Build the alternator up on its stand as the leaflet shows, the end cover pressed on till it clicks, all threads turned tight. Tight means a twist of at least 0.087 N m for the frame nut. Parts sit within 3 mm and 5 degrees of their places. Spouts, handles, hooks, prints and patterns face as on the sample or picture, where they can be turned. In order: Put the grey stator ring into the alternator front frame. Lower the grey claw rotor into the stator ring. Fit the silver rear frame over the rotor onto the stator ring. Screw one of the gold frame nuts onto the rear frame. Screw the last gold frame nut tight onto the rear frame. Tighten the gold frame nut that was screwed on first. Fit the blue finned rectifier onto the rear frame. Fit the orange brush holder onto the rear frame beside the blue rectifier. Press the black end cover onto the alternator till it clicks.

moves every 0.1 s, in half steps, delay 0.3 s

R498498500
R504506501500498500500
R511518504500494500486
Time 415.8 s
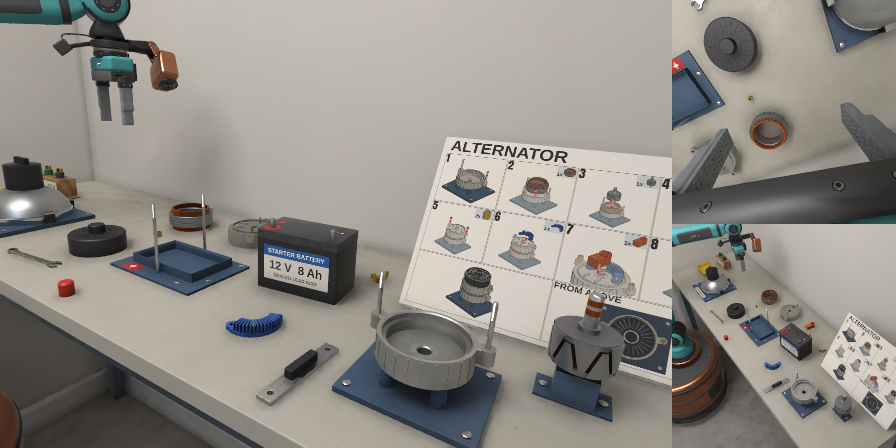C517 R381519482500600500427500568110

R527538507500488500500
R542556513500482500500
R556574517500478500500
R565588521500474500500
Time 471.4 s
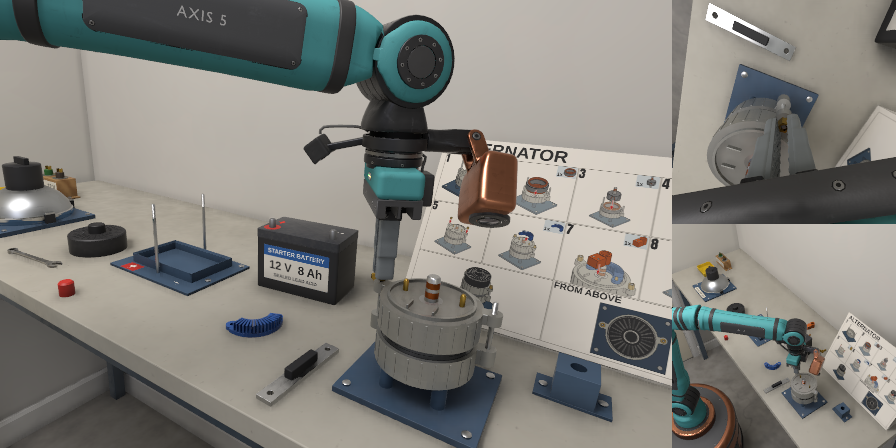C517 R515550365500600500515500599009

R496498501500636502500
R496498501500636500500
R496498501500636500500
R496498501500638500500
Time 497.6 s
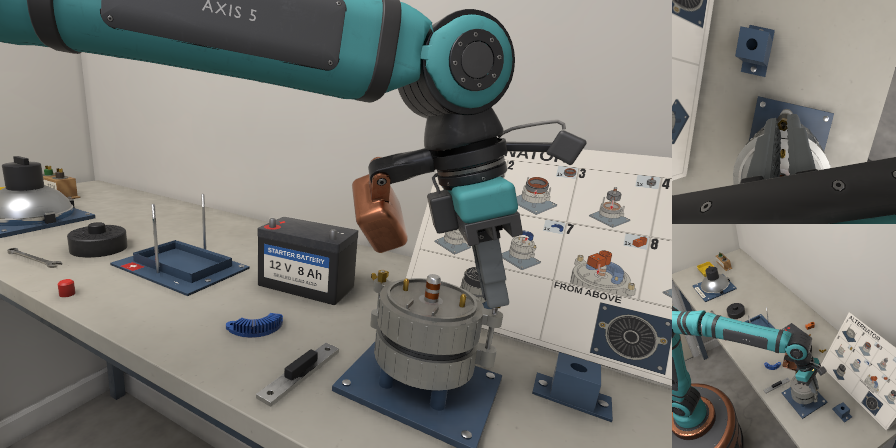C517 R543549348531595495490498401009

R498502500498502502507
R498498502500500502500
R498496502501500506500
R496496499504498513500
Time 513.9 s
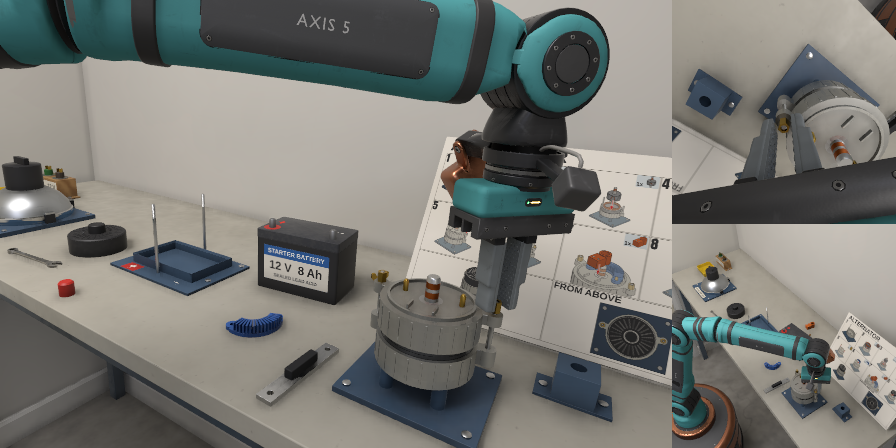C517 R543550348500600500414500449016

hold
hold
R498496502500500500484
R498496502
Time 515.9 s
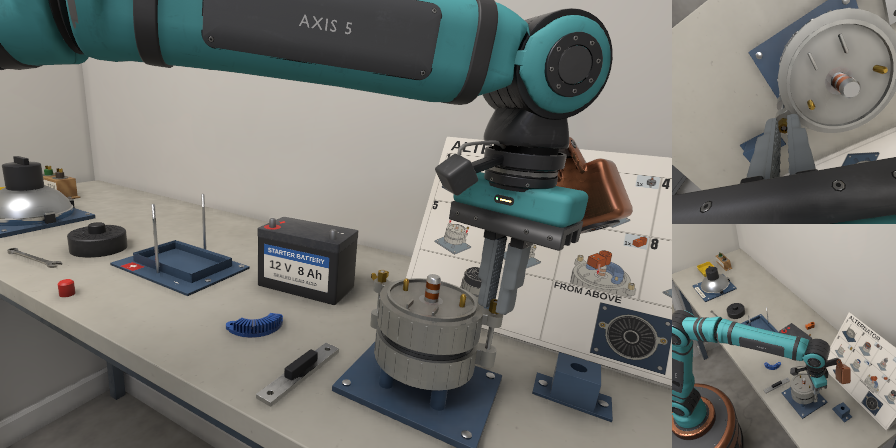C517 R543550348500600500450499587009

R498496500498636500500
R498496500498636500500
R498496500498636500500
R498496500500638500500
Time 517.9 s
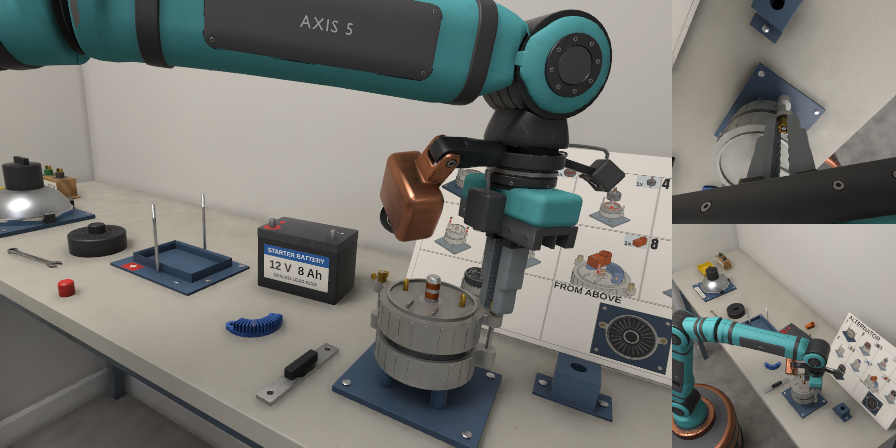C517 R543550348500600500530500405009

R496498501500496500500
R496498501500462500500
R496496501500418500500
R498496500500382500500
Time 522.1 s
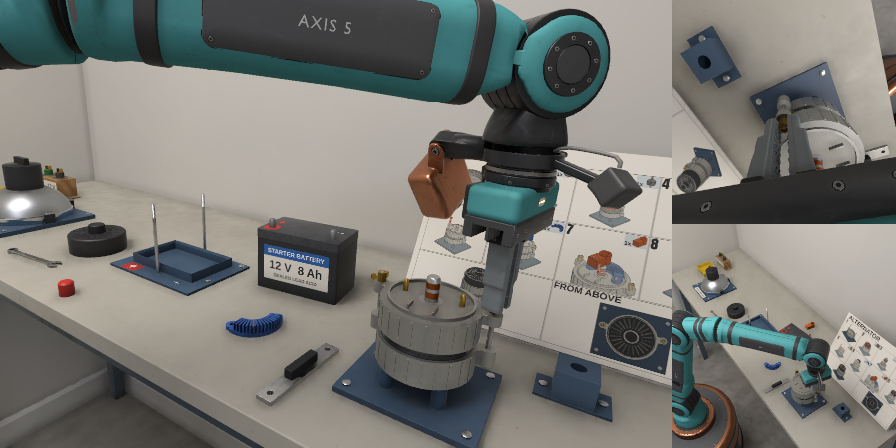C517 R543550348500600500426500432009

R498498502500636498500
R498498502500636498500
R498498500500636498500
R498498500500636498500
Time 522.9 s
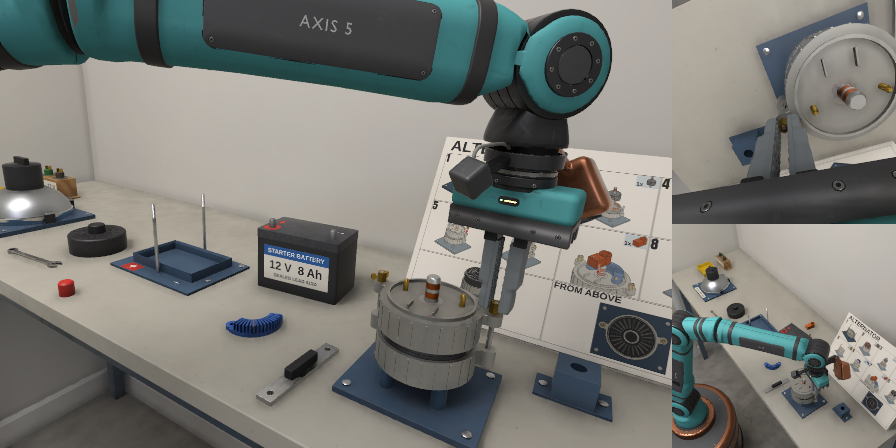C517 R543550348500600500435499576009

R498498500498638498500
R498498500498636500500
R498498500498636500500
R498498500500636500500
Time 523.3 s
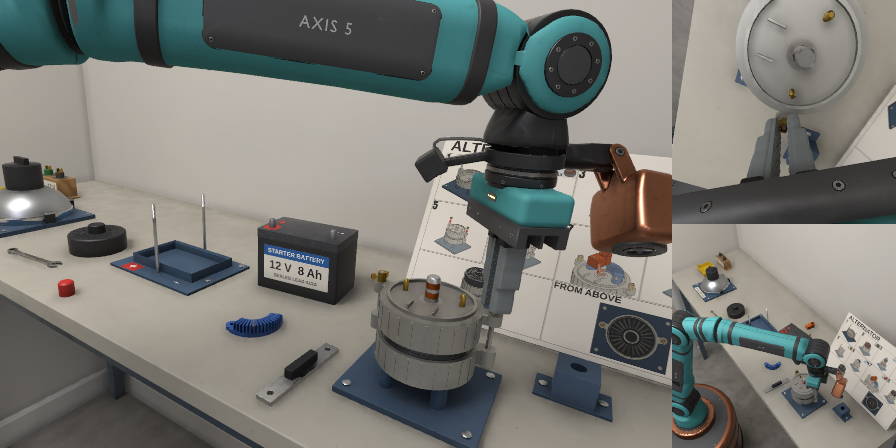C517 R543550348500600500512500599009

R498498500500636500500
R498498500500636500500
R498498500500638500500
R498498500500638500500
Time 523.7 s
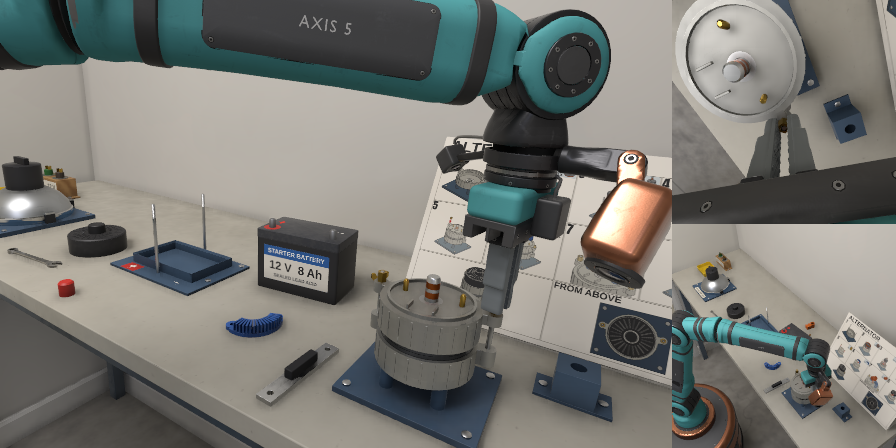C517 R543550348500600500581500558009

R498498500500636500500
R498498500500636500500
R498498502500636500500
R498498502500638500500
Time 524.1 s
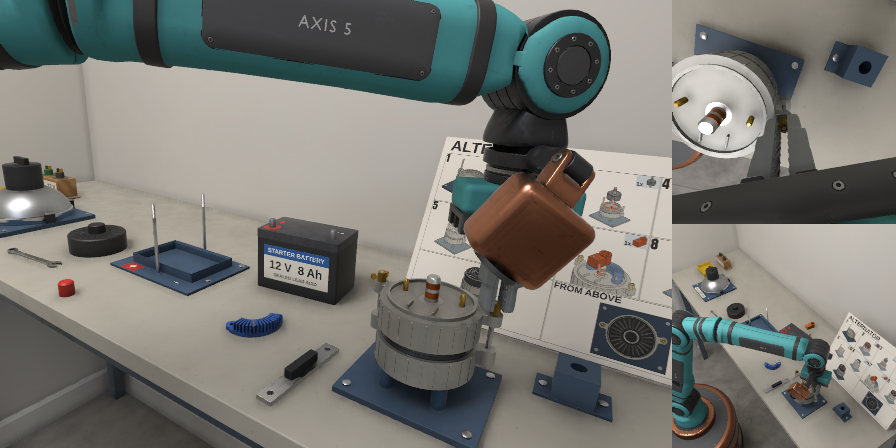C517 R543550348500600500598500479009

R498498500500632500500
R498498500500594500500
R498498500500550500500
hold
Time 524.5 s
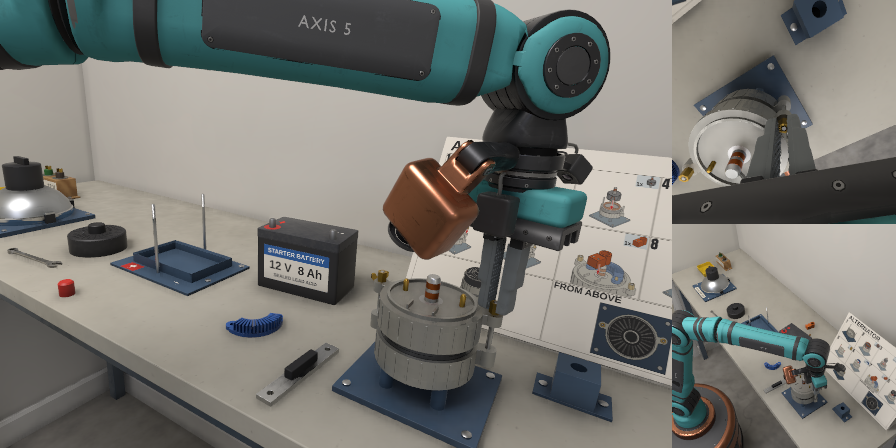C517 R543550348500600500551500414009

hold
hold
R498498500500500500510
R498498500500500500507
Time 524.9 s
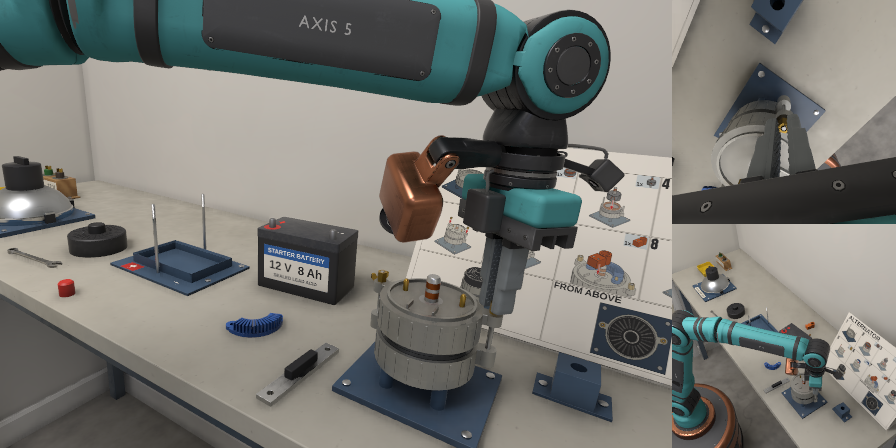C517 R543550348500600500530500405009

hold
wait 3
R496496501500494500500
R496496501500458500500
R496496501500414500500
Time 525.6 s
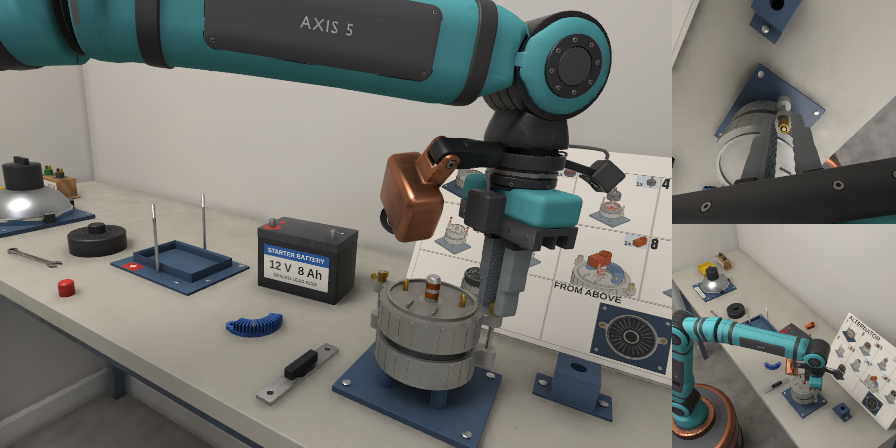C517 R543551348500600500531500405016

R498496500500380500500
R498496500500366500500
R496496499500364500500
R496498499500364500500
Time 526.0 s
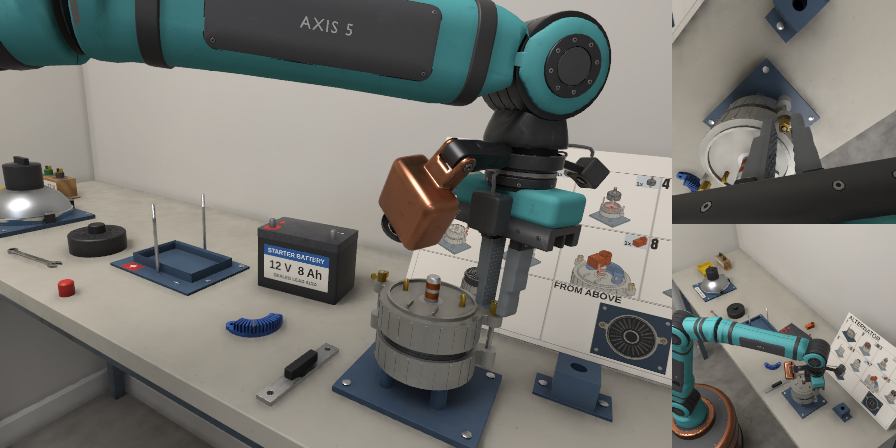C517 R543550348499600500566500425016

R496498499500364498500
R498498500500362498500
R498496502500362498500
R498496502500362500500
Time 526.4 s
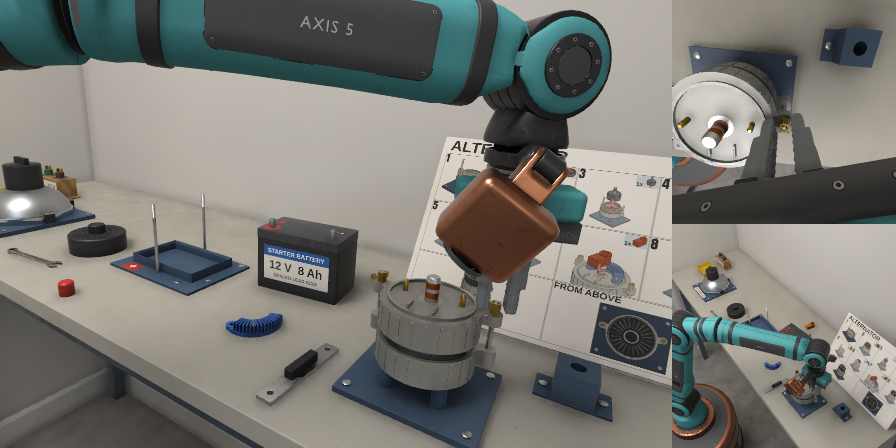C517 R543550348499600500600501498016

R498496500500364500500
R496496499500364500500
R496496499500364498500
R496498499500364498500
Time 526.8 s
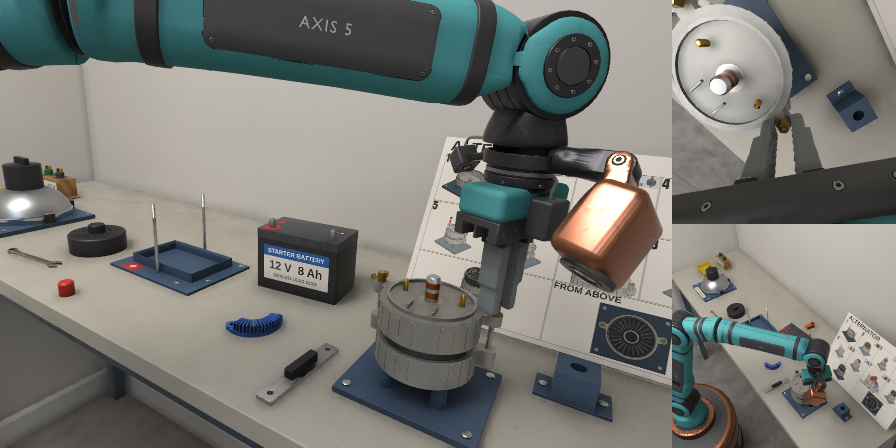C517 R543550348500600500569500573016

R498498500500364498500
R498498500500364500500
R498496500500362500500
R496496499500362500500
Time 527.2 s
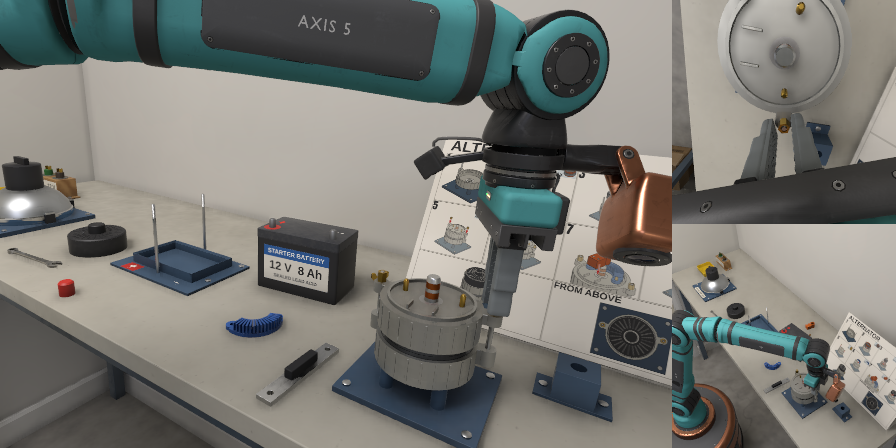C517 R543550348500600500493500600016

R496496499500364500500
R496496501500364500500
R498496502502364500500
R498498500502364500500
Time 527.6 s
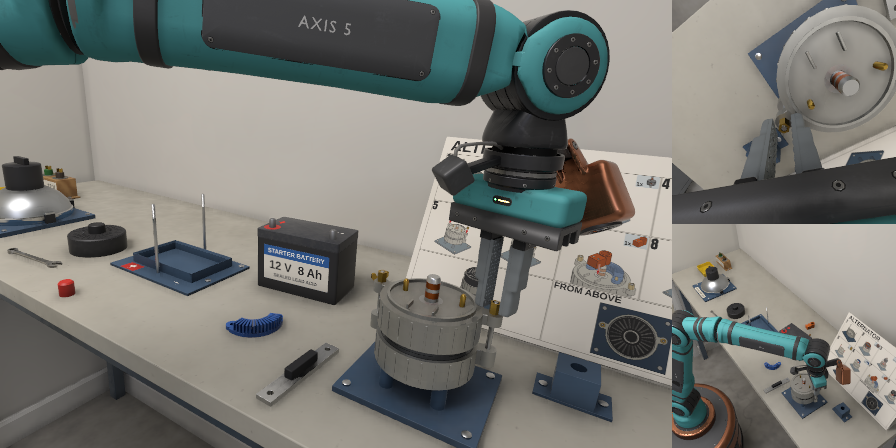C517 R543550348500600500421500562016

R498498500500364500500
R498498500500364500500
R498496502500364500500
R498496500500396500500
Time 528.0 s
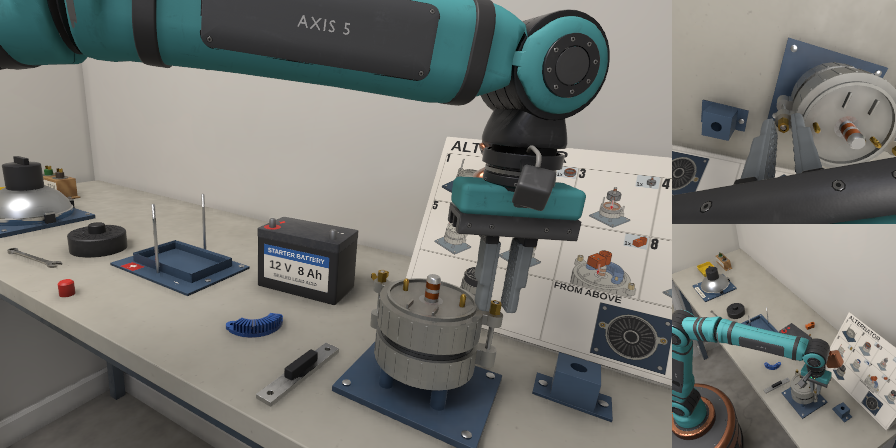C517 R543550348500600500401500484016

R498496500500440500500
hold
hold
hold
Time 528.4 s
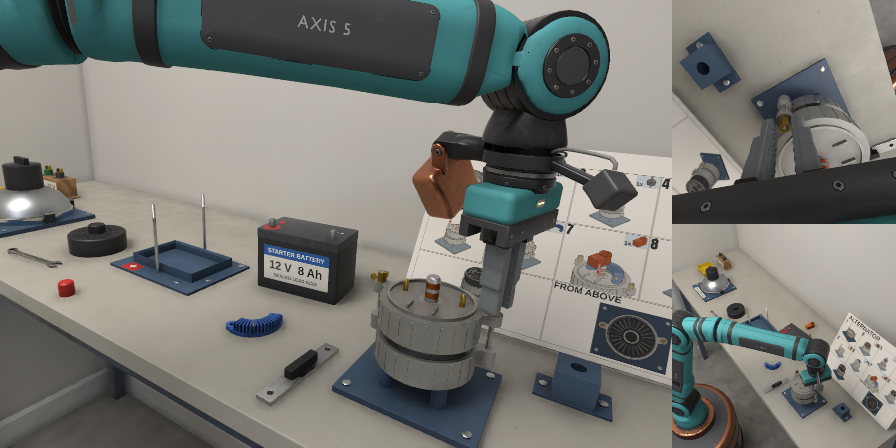C517 R543550348500600500432500427016

R496498499500502500484
hold
hold
hold
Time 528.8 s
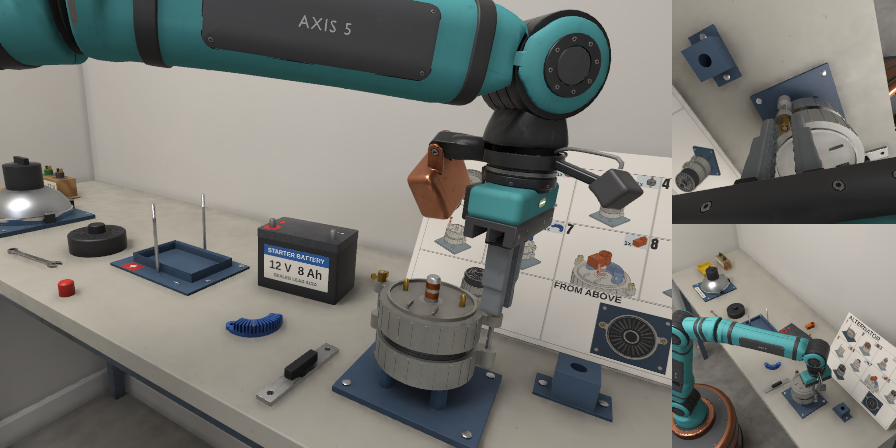C517 R543550348500600500433500426009

hold
R498498502500532500500
R498498502500578500500
R498498502500616500500
R498498500500632500500
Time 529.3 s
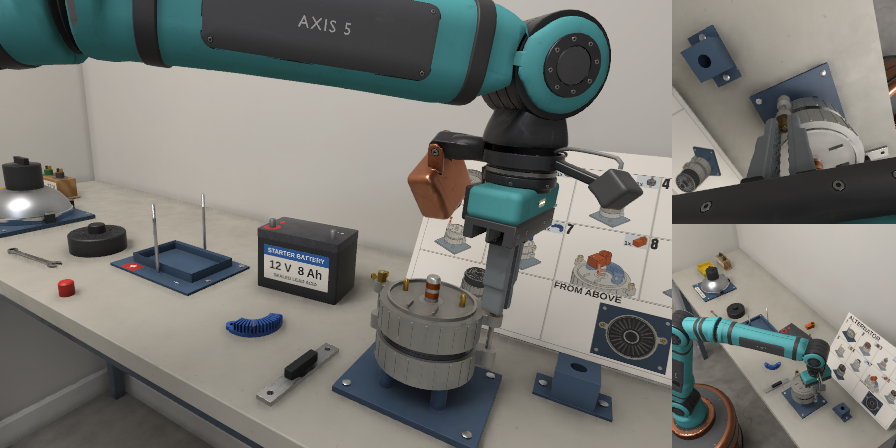C517 R543550348500600500430500429009

R498498500500634500500
R498498500500636500500
R498498500500636498500
R498498500500636498500
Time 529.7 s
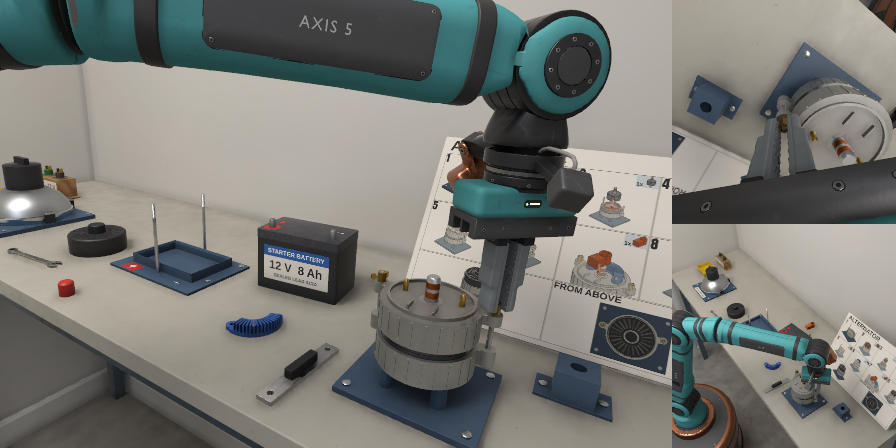C517 R543550348500600500400500495009

R498498502498636498500
R498498502498636500500
R498498502498636500500
R498498500500636500500
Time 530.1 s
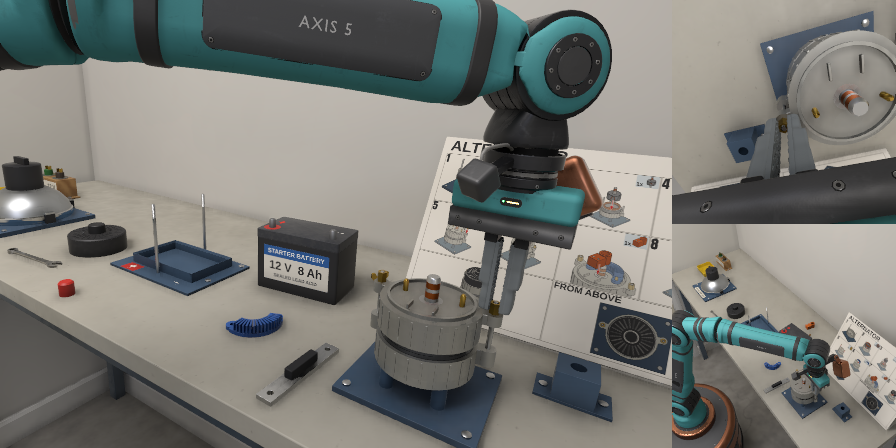C517 R543550348500600500428500570009

R498498500500636498500
R498498500500636498500
R498498500498636500500
R498498500500636500500
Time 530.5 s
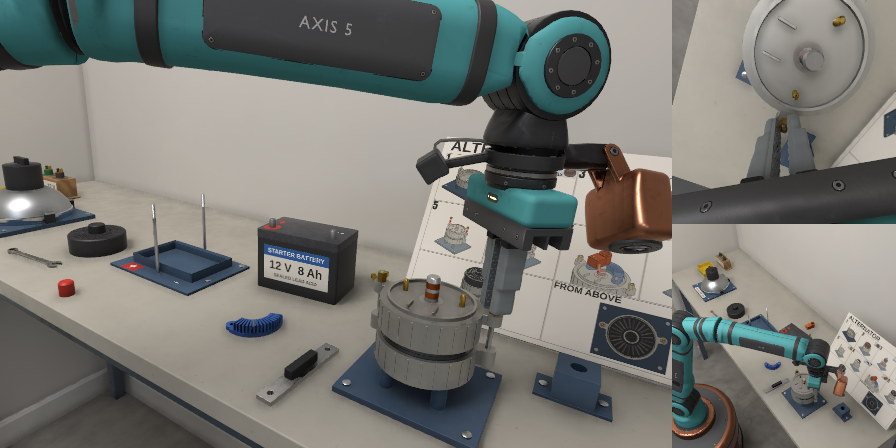C517 R543550348500600500503500600009

R498498500500636500500
R498498500500636500500
R498498500500636500500
R498498500500636500500
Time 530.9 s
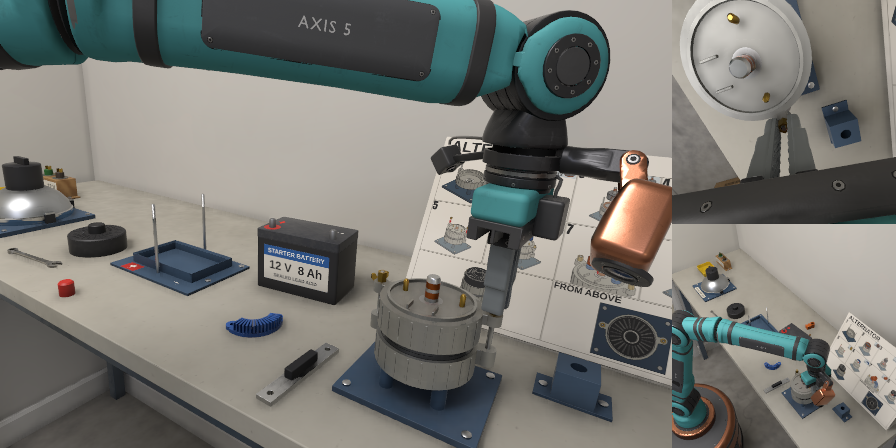C517 R543550348500600500576500565009

R498498500500638500500
R498498500500638500500
R498498502500638500500
R498498502500608500500
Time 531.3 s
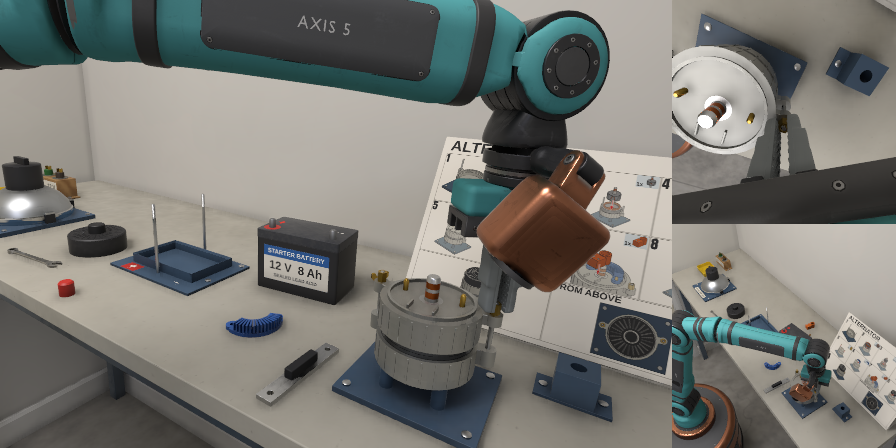C517 R543550348500600500599500489009

R498498500500564500500
R496496499
hold
hold
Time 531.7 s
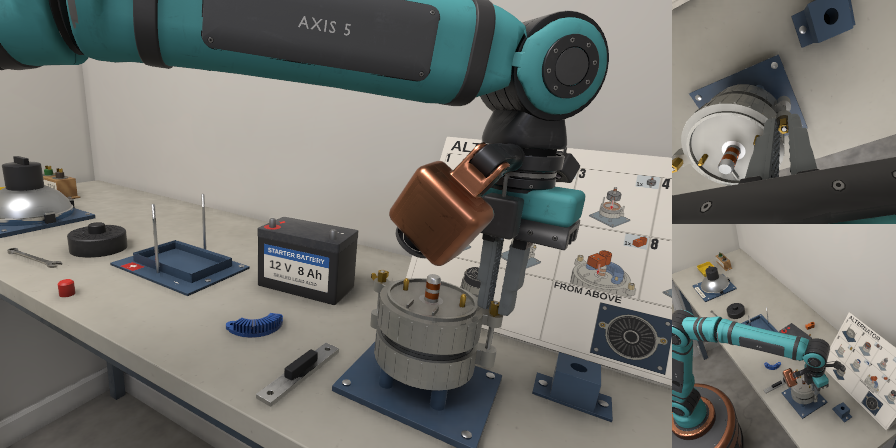C517 R543550348500600500571500430010

R496496499500500500510
R496496499500500500506
hold
hold
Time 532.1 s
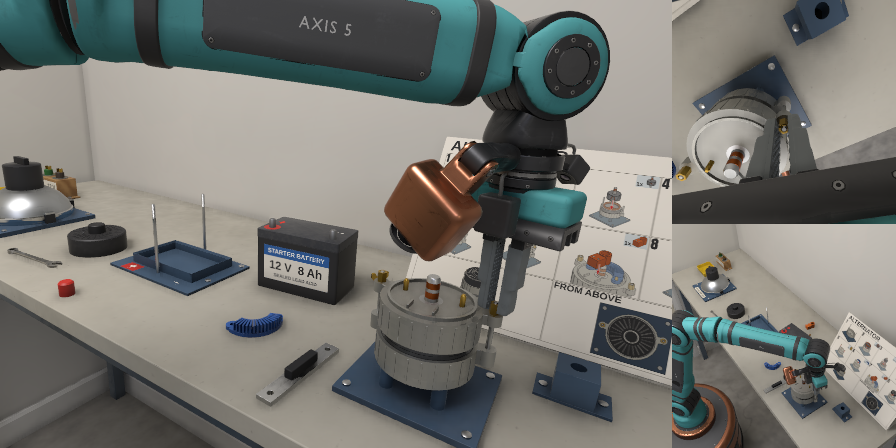C517 R543550348500600500569500428010

hold
R498488502500494500500
R498472500500488500500
R496454501500466500500
R491442502500438500500
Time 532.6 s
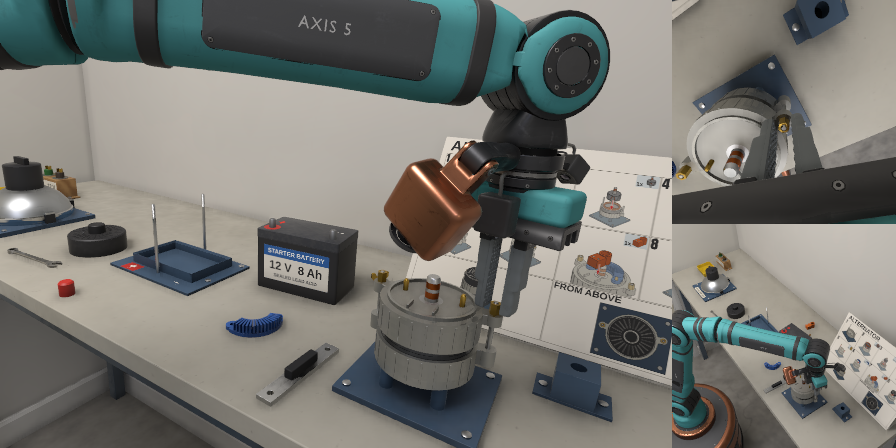C517 R543550348500600500570500428016

R484446509500410500500
R475460513500392500500
R468476518500382500500
R465484520500380500500
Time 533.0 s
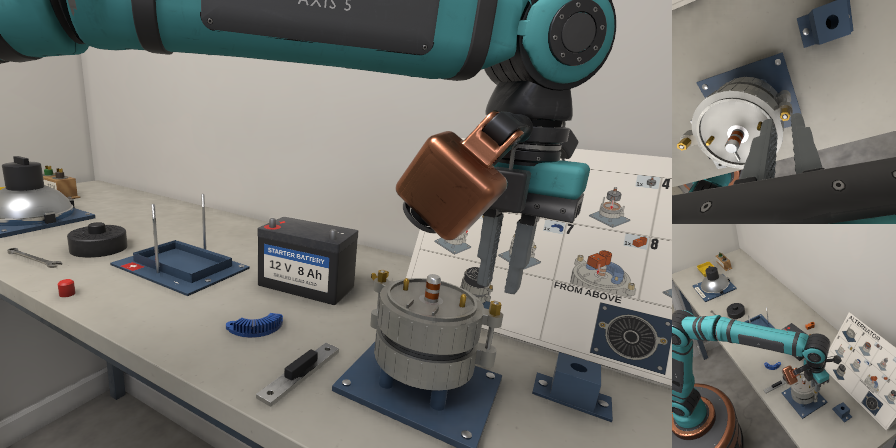C517 R542542348500600500589500454016

R465486520500378500500
R465486520500378500500
R464486519500378498500
R464486519500378498500
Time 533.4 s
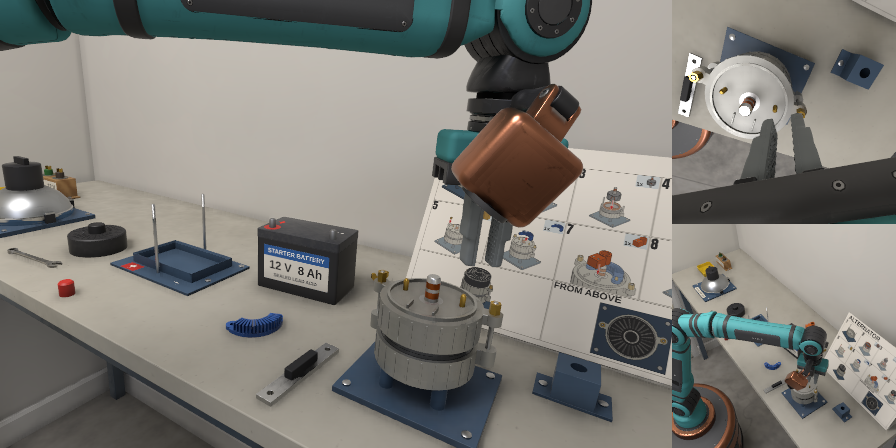C517 R537539352500600500597501524016

R464486519500378500500
R465486520500378500500
R465486520500380500500
R464486519502380500500
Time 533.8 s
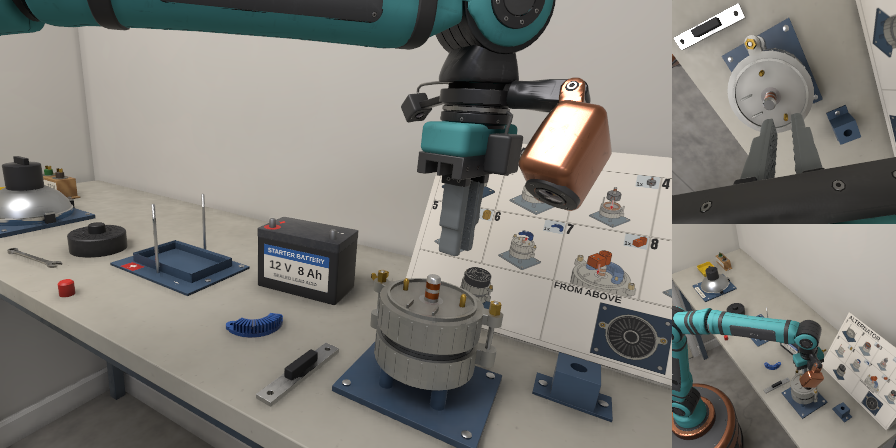C517 R531537355500600500555500583016

R465486520500378500500
R465486520500378500500
R465484520500378500500
R464486519502378500500
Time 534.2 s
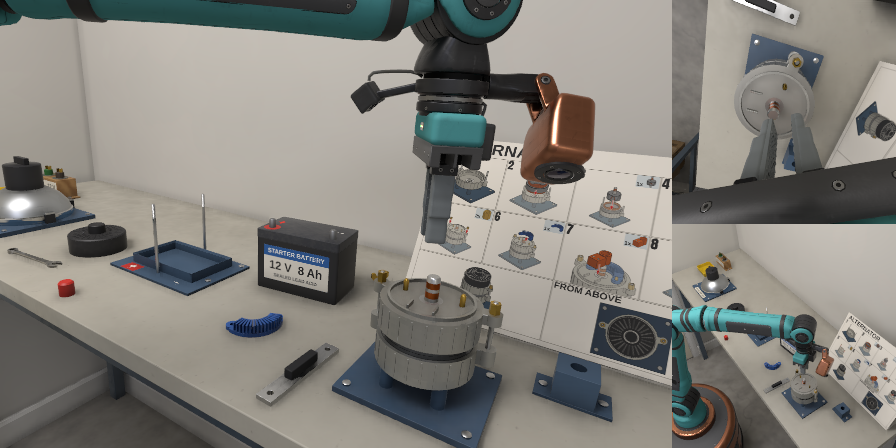C517 R526535358500600500485500599016

R465492520502378500500
R465498520502380500500
R468520516500394500500
R475552513500416500500
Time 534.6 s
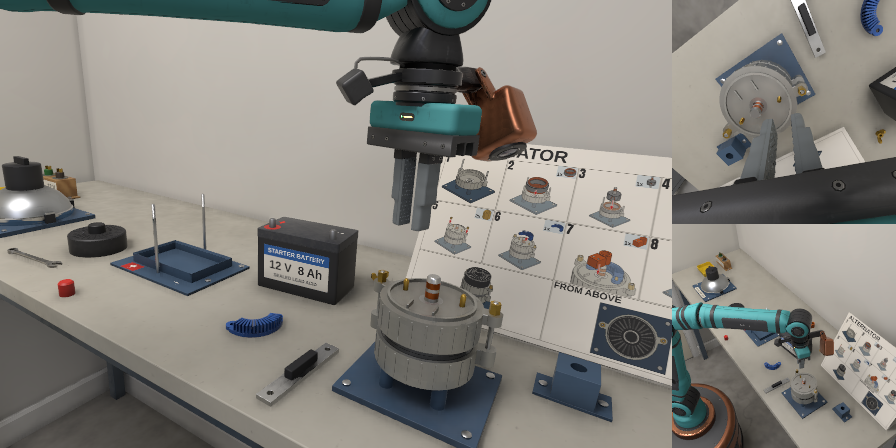C517 R520533362500600500422500562016

R482570509500444500500
R491566504
R494548501
R496534501
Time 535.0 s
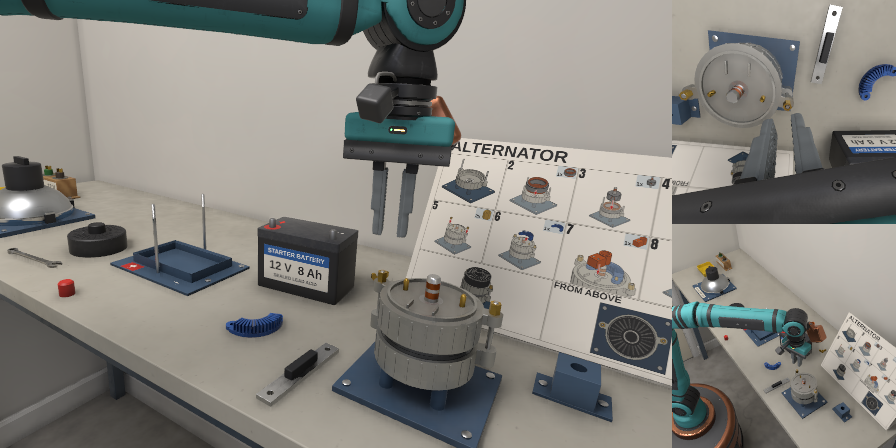C517 R516540364500600500401500512016

R496526501500500500500
R496520501
R496514499
hold
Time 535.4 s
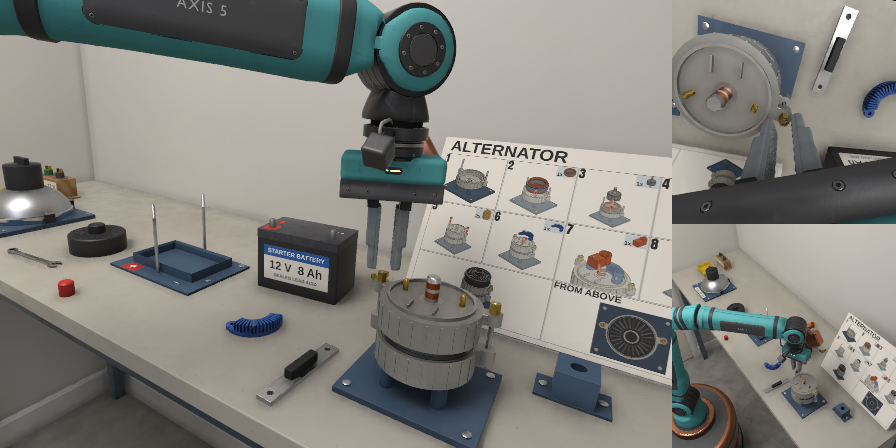C517 R515548365500600500400500508016

hold
hold
R498496500500500500484
hold
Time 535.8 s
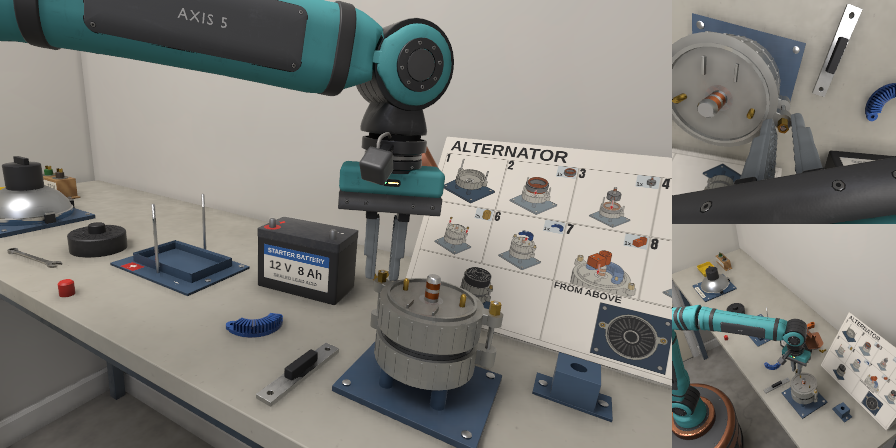C517 R515550365500600500400500508016

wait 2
R498498500500510500500
R498498500500548500500
R498498500500590500500
R498498500500620498500
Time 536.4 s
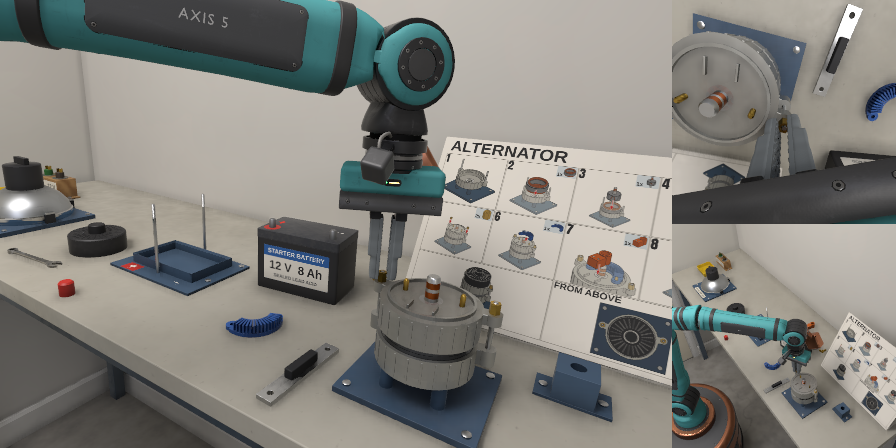C517 R515550365500600500400500508009

R498498500500630498500
R498498500500632498500
R498498500500632500500
R498498500500632500500
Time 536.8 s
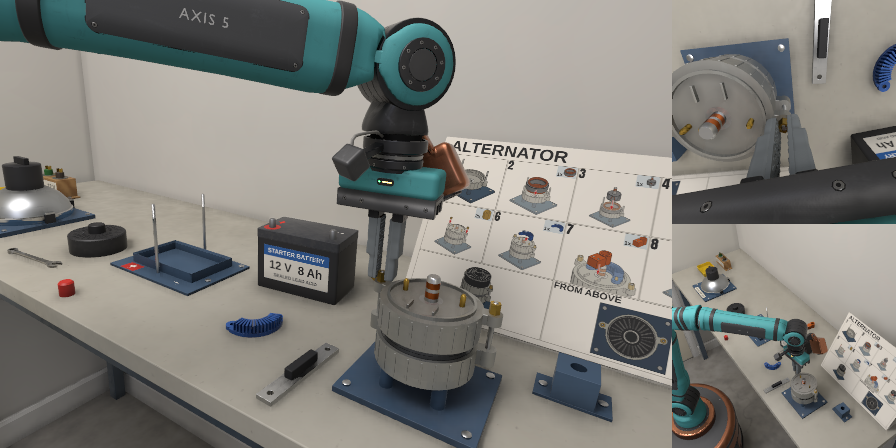C517 R515550365500600500418500557009

R498498500500632500500
R498498500498632500500
R498498500498632500500
R498498500498632500500
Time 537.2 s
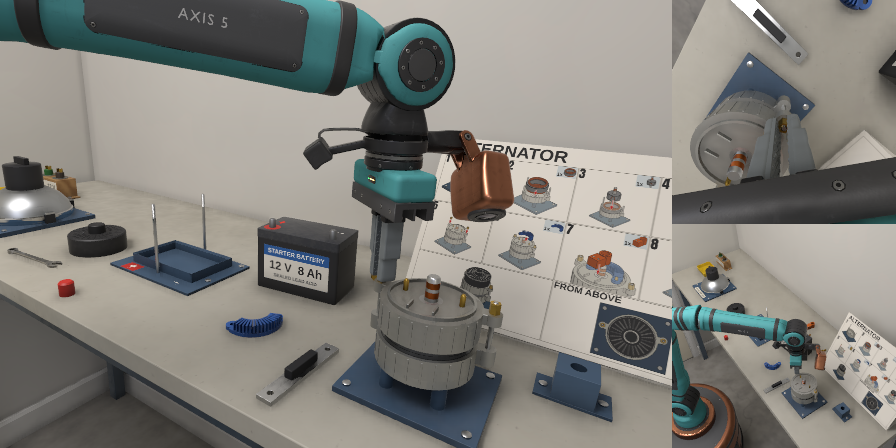C517 R515550365500600501484499599009

R498498500498634500500
R496498499500634500500
R496498499500632500500
R496498499500632500500
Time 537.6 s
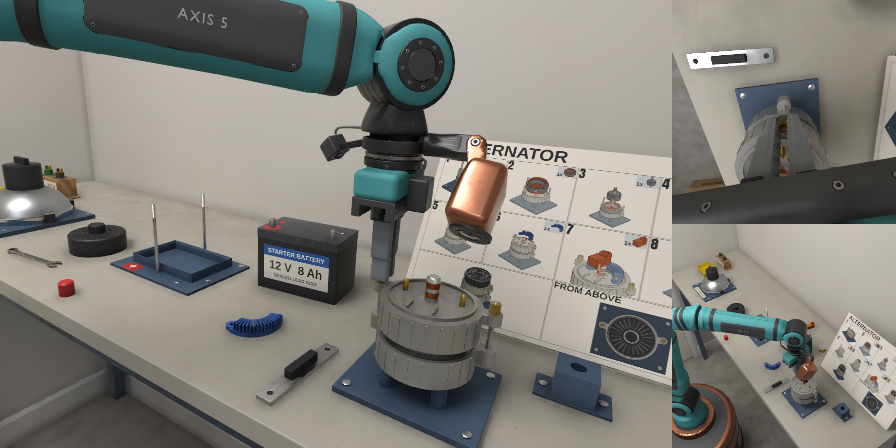C517 R515550365500600500560500580009

R496498499500632500500
R498498500500634500500
R498498500500634502500
R498498500500632502500
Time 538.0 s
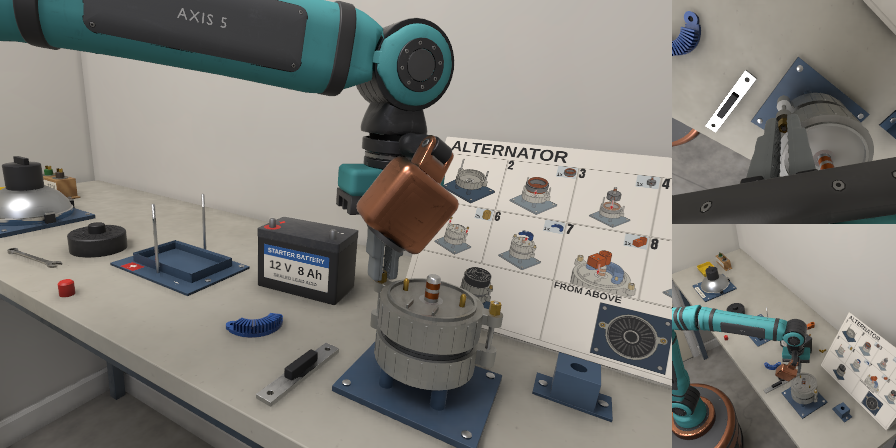C517 R515550365500600500599500512009

R498498500500616500500
R498498500500576500500
hold
hold
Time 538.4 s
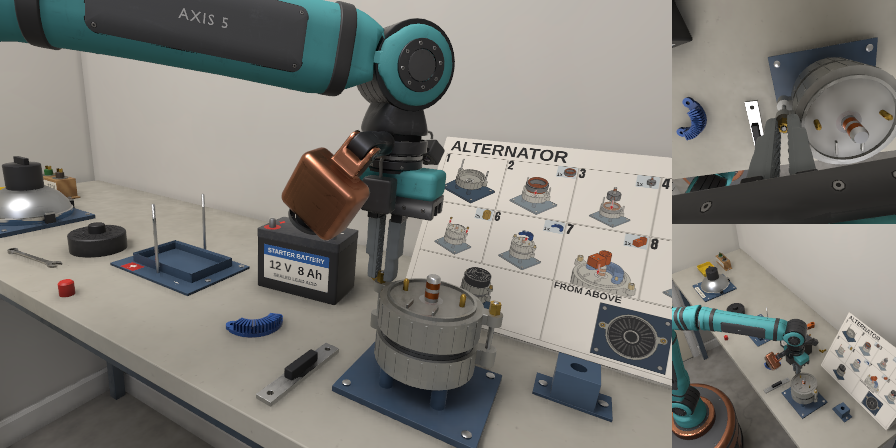C517 R515550365499600500578500438010

hold
hold
R498498500500500498510
R498498500500500498506
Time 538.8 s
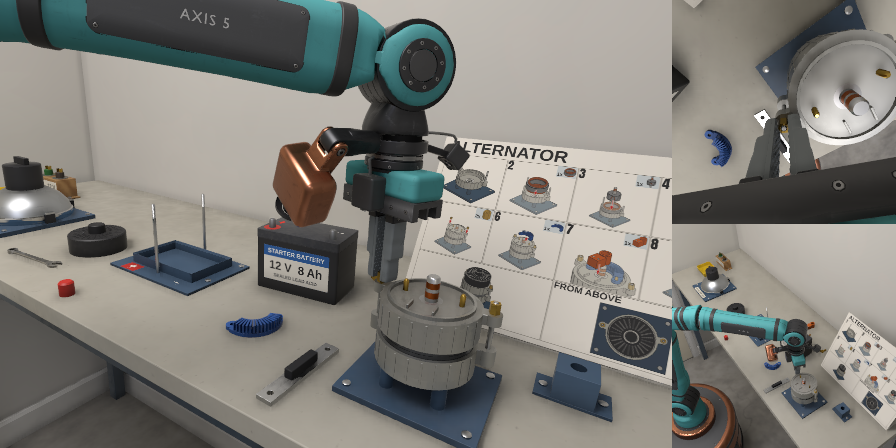C517 R515550365499600500561500421010

hold
R496496501
R496488501
R496470501500496500500
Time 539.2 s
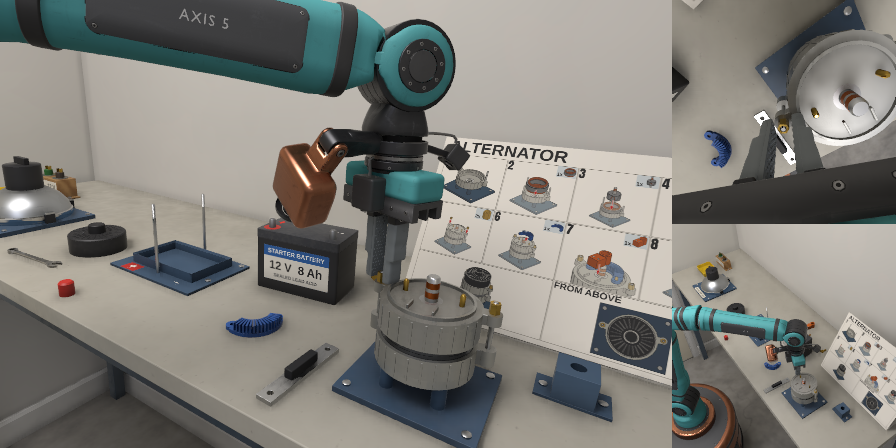C517 R515551364500600500561500421016

R489452504500486500500
R467446512500462500500
R438454522500436500540
R405474536500410500540
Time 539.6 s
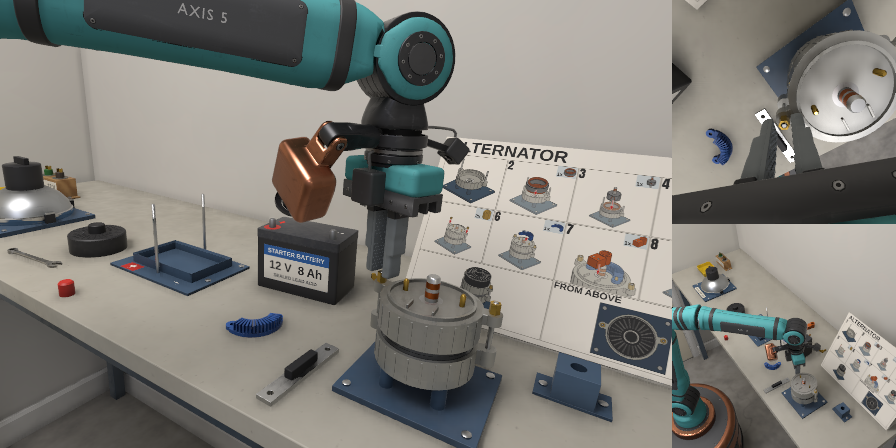C517 R515547365500600500563500423016

R385494546500394500540
R374504550500386500540
R374514550500386500528
R381532546500392500500
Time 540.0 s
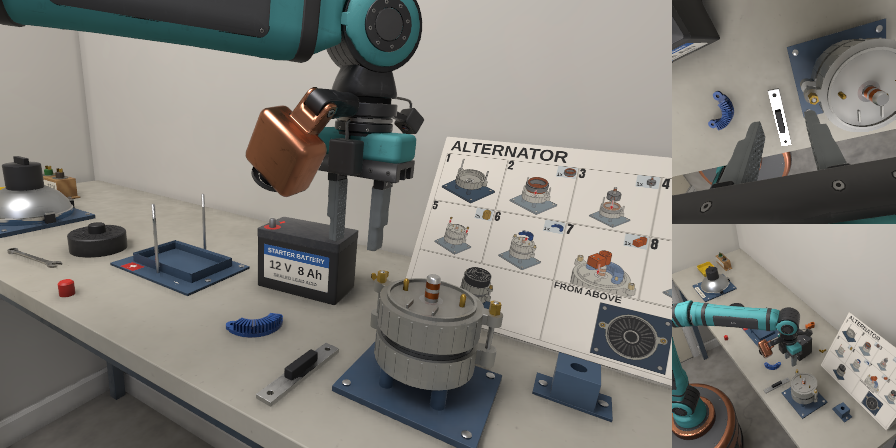C517 R501542370500600500592500460060

R398556539500408500500
R427584528500434500500
R456602516500460500500
R478612506
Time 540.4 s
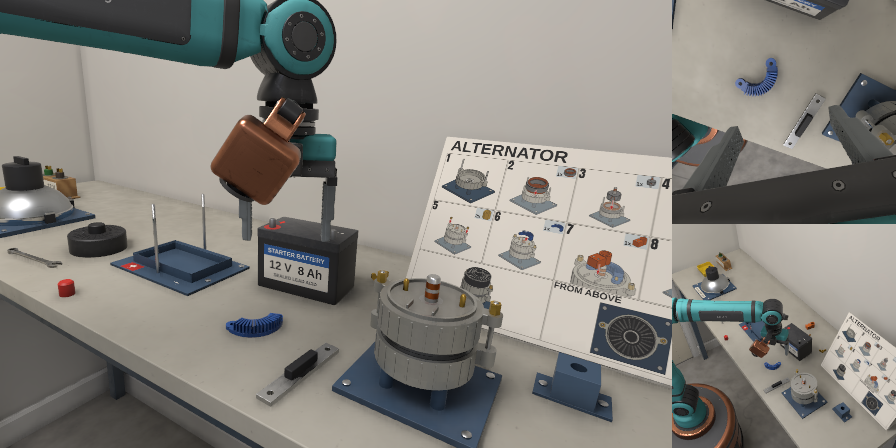C517 R481547378500600499597500525088

R489606502
R496586499
R498558500
R498528498
